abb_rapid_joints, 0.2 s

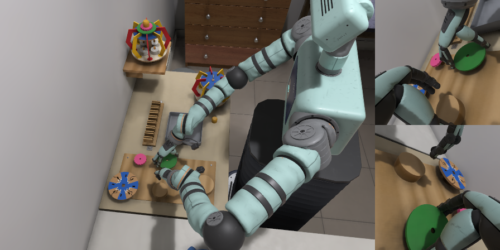R joints 52 -1 -59 59 42 -58 41, 475 143 33, 0 0 -100, 73 68 0, 79, tips 12 -8 104, 17 85 105, 3 83 105. L joints 66 75 -99 115 32 -35 83, 429 261 90, 0 -1 -100, -92 40 0, 65, tips 13 0 105, 18 -78 106, 4 -78 105. Torso joints 315. Base. Camera 243 674 1082, 15 -56 -81, -97 -25 0
T_ROB_R: MoveAbsJ [51.9,-0.9,-59.1,59.4,41.7,-58.1,40.9], vmax, fine, tool0;
T_ROB_R: g_MoveTo 79.4;
T_ROB_R: Set_thumb [12.1,-7.8,104.0];
T_ROB_R: Set_index [17.4,85.1,105.5];
T_ROB_R: Set_middle [3.5,83.3,105.3];
T_ROB_L: MoveAbsJ [65.7,75.2,-99.4,115.3,31.8,-34.7,83.1], vmax, fine, tool0;
T_ROB_L: g_MoveTo 65.1;
T_ROB_L: Set_thumb [12.8,-0.3,104.7];
T_ROB_L: Set_index [17.7,-77.9,105.6];
T_ROB_L: Set_middle [3.6,-78.0,105.3];
Set_torso [315.4];
Set_base [0.0,0.0,0.0];

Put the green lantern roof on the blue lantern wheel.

T_ROB_R: MoveAbsJ [51.8,0.2,-58.5,62.2,42.5,-60.4,41.7], vmax, fine, tool0;
T_ROB_R: g_MoveTo 64.4;
T_ROB_R: Set_thumb [12.2,-1.2,105.6];
T_ROB_R: Set_index [17.4,84.1,105.5];
T_ROB_R: Set_middle [3.6,81.6,105.4];
T_ROB_L: g_MoveTo 65.0;
T_ROB_L: Set_thumb [12.9,-0.4,105.2];
T_ROB_L: Set_index [17.8,-77.8,105.7];
Set_base [-0.1,0.0,0.0];
